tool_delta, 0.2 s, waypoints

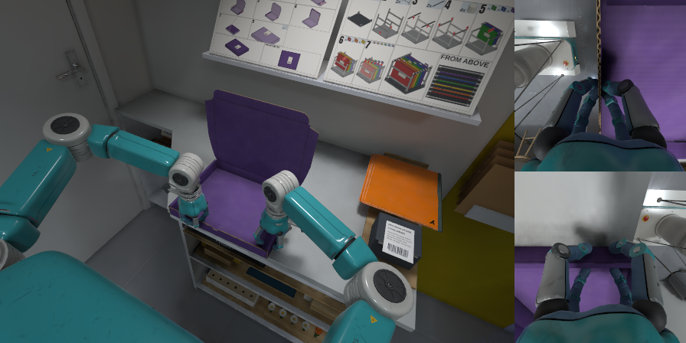R 80 655 437, 0 100 0, -94 0 -33, 42, tips 0 -25 123, 26 0 123, 0 31 123, -31 0 123. L -154 654 487, 0 100 1, -33 -1 95, 0, tips 0 7 122, 6 0 123, 0 -7 122, -8 0 123. Base. Camera 678, 4 67 74, 100 -6 0

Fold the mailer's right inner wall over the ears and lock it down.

R500500506522523500483t500507497i490500497m500488496r511500496 L500498504500501501499t500471475i459501456m500538459r541501455 B499500500
